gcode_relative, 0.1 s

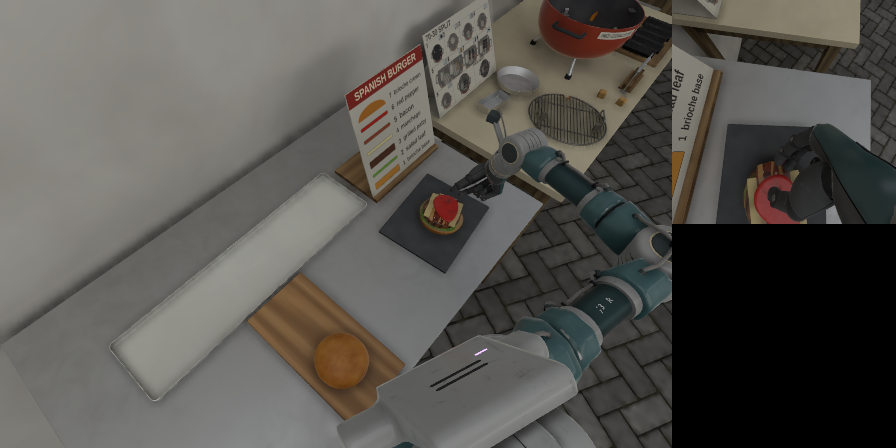R 384 -598 92, 43 50 -75, -13 -78 -61, 27, tips 15 26 124, 24 67 126, 6 67 125, -10 40 66, -22 39 59. Base. Camera 127 94 878, 40 -40 -83, -66 -75 4

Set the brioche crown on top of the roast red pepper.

G91 G1 X0.2 Y3.6 Z10.4 A-2.9 B0.4 C0.0 S26.3
